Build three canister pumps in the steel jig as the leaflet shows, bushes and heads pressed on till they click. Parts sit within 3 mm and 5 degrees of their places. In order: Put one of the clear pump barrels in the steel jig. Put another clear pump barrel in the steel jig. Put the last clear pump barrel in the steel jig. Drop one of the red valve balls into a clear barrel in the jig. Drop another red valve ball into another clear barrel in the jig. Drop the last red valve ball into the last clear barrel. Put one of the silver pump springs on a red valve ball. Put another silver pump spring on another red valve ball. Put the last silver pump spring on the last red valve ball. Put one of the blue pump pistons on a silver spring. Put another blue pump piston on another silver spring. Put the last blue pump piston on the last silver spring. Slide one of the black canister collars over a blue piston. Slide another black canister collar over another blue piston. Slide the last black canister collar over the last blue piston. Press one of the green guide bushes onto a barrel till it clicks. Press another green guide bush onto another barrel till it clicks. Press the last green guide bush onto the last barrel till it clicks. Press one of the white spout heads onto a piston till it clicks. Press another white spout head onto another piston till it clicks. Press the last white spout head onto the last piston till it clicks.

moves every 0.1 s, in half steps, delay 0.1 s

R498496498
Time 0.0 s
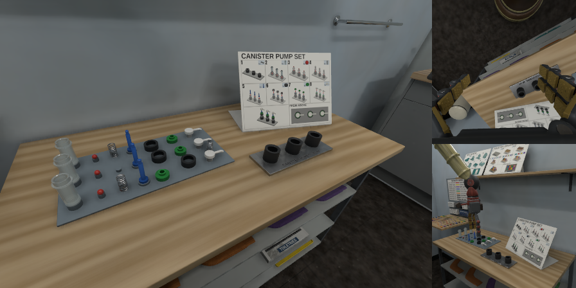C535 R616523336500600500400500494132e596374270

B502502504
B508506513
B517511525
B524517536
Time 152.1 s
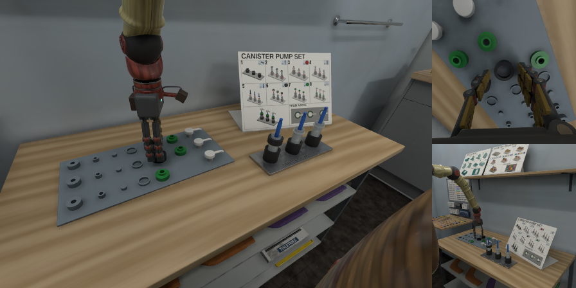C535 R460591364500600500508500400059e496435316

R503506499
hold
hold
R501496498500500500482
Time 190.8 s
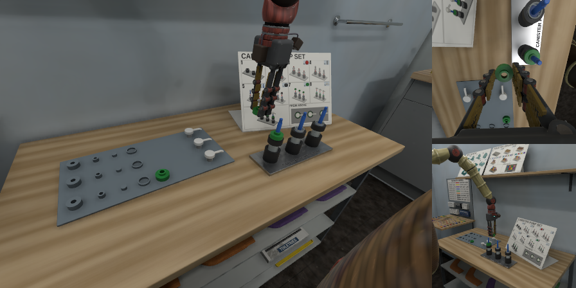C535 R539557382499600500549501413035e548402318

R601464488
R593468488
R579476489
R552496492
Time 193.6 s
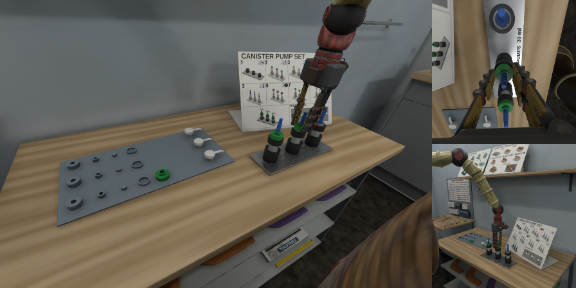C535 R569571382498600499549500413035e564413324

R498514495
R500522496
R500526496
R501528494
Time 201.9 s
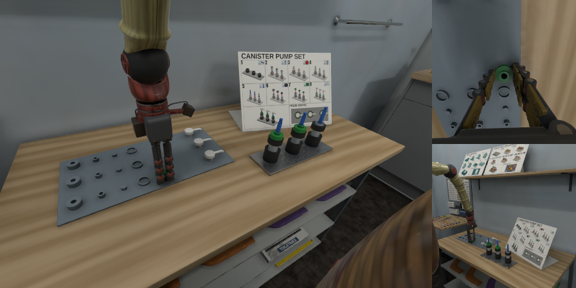C535 R467593346500600500549500413036e496428309

hold
hold
R503494499
R503482499
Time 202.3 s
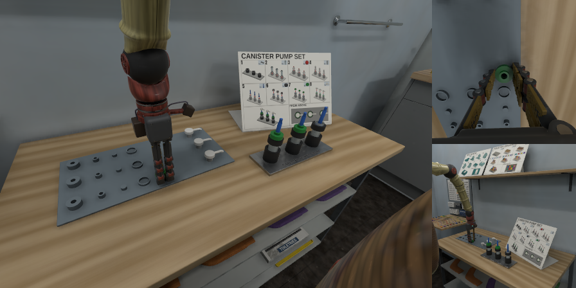C535 R467593346500600500549500413036e496428309

R504466500
R513438501
R526418505
R546410516
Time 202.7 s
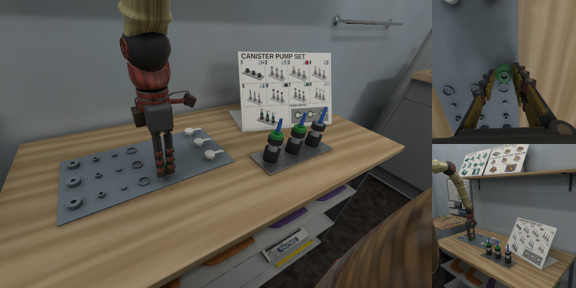C535 R469582347500600501549501413036e500419307

R567420523
R585440531
R596456535
R602466536
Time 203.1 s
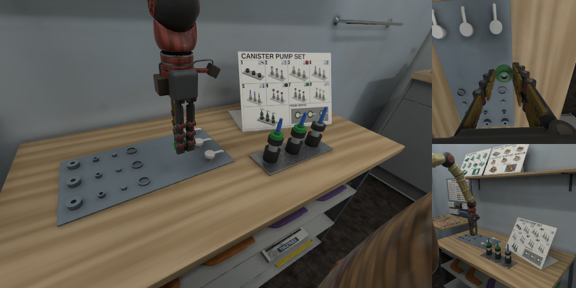C535 R485569353500600500549500413036e513408308

R602468536
R600470535
R600468535
R602470536
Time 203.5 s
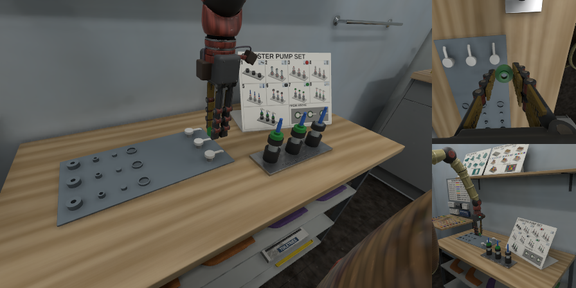C535 R508562362500600500549500413036e526402311

R602468536
R602470536
R602470536
R602470536
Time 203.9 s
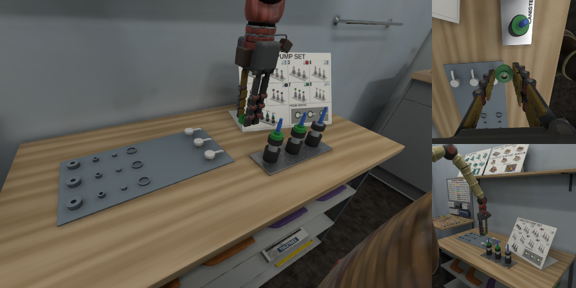C535 R527557369499600500549500413036e539399312

R602468536
R601468538
R601468538
R600468537
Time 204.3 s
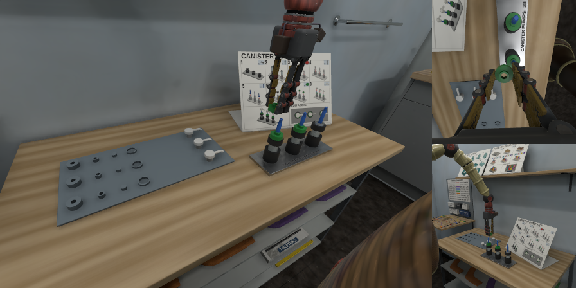C535 R551550378499600500549500413036e552397313

R600468535
R600468535
R599470534
R597476534
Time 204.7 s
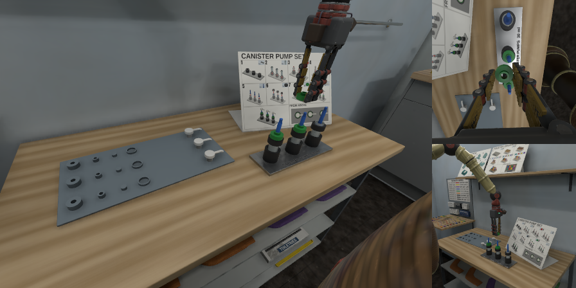C535 R571544386499600500549500413036e563397314

R593484532
R574512526
R549538517
R523546508
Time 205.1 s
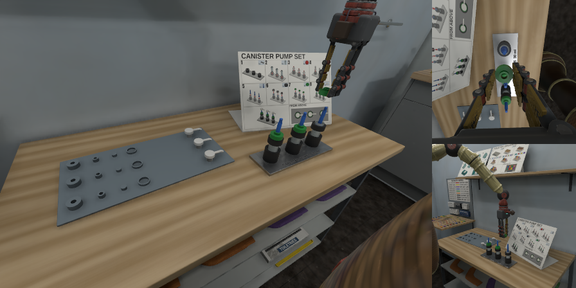C535 R585547391499600500549500413036e572402319

R507532503
R499516497
hold
hold
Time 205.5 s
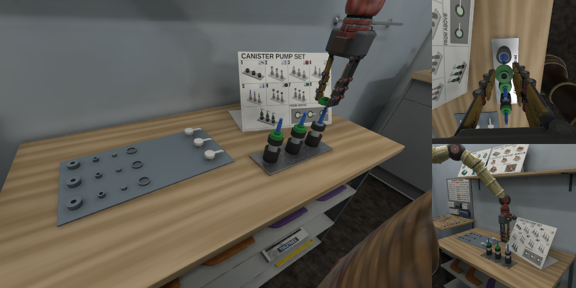C535 R586552392500600500549500413036e572406321

hold
hold
hold
R497496497
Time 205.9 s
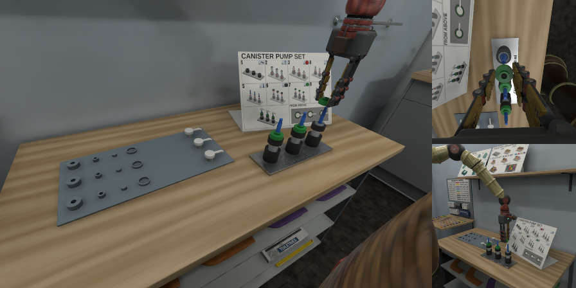C535 R586552392500600500549500413036e573406321

R495494496
hold
hold
hold
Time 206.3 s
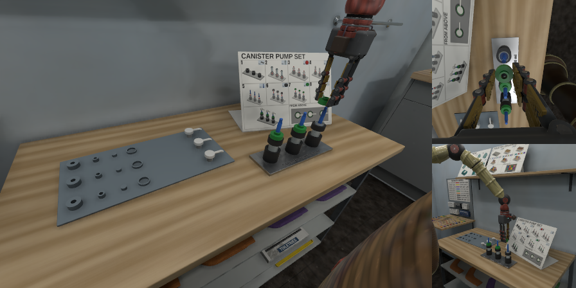C535 R586552392500600500549500413036e572405320

hold
R509500504
R520506509
R522520510
R516530507
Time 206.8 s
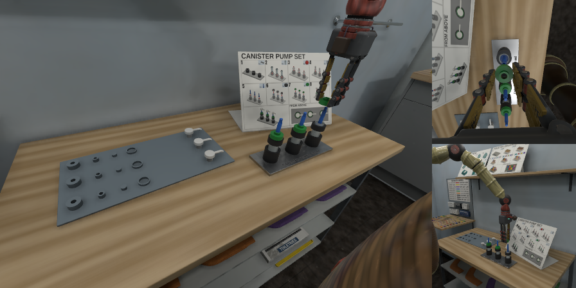C535 R589554394500600500549500413036e574408322

R507534503
R502532501502500501500
R499534497497500507500
R502538496494500513500
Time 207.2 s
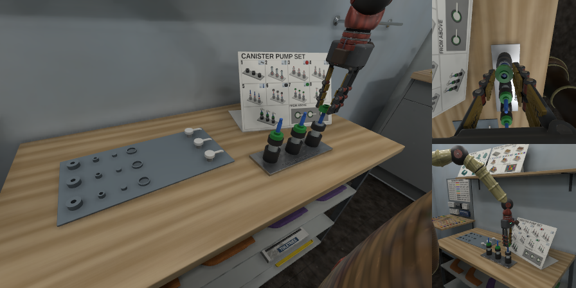C535 R590563394498600499549500413036e576415326

R503532499495500511500
R503526499498500505500
R499514497499500502500
R495508496
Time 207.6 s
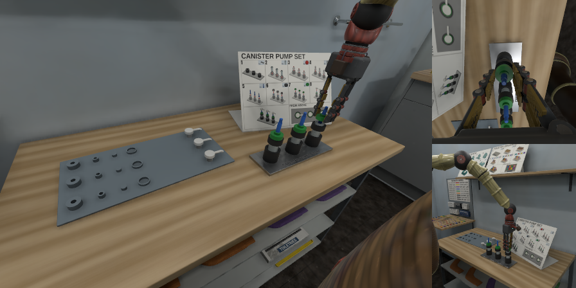C535 R591569395492600496549500413036e579421328

R495502496503500497500
R495504496502500495500
R497506497505502489500
R497508497507502488500
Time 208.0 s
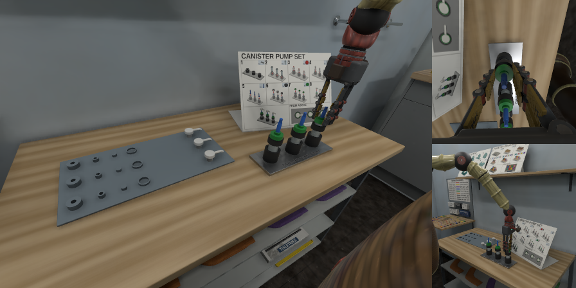C535 R590571394496600498549500413036e578421329

R497510497506500492500
R498516495
R498522495
R498528495
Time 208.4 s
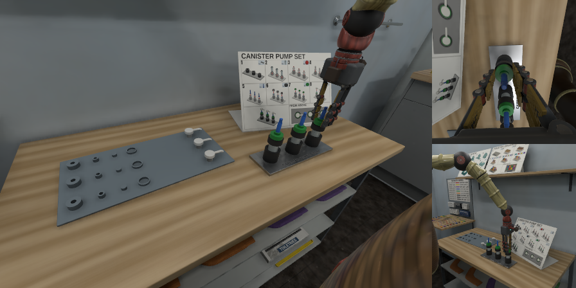C535 R590571394500600500549500413036e576421329

R498530495
R498526495
R498516495
R498506495
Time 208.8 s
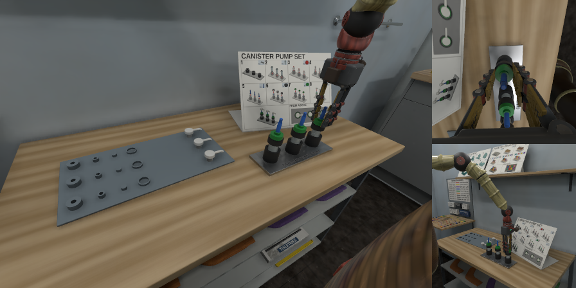C535 R590572395500600500549500413036e576422329

R498496495
R498488495
hold
R498488495
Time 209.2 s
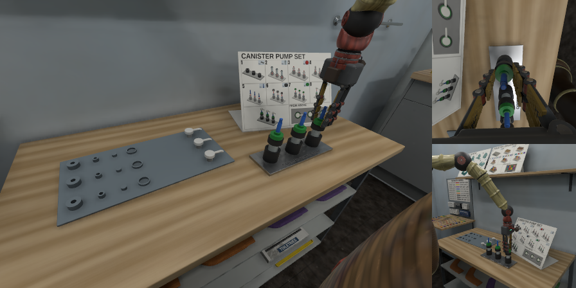C535 R590571395500600500549500413036e576420328

hold
hold
hold
hold
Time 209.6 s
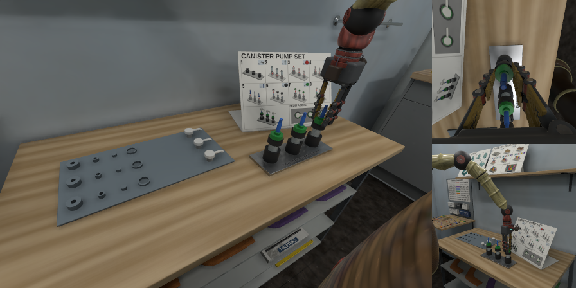C535 R590570394500600500549500413036e576419328

R499502497
R499506497500500500516
hold
hold
R499498497
